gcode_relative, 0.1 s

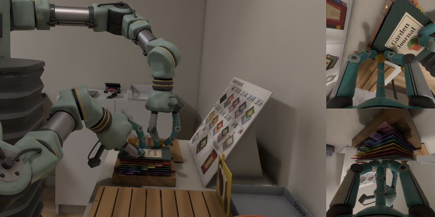R 468 -4 890, 62 53 -57, -35 84 40, 6, tips 0 -11 147, 9 6 147, -10 5 146. L 532 76 891, 1 -1 -100, -60 -80 0, 19, tips 0 17 146, 15 -9 146, -16 -9 145. Base. Camera 414 -905 1168, 12 98 -18, 99 -11 6

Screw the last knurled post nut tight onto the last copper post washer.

T1 G91 G1 X0.0 Y0.0 Z0.0 A0.0 B0.0 C0.0 S9.2
T2 G91 G1 X0.0 Y0.0 Z0.0 A-0.2 B0.2 C-11.8 S4.2
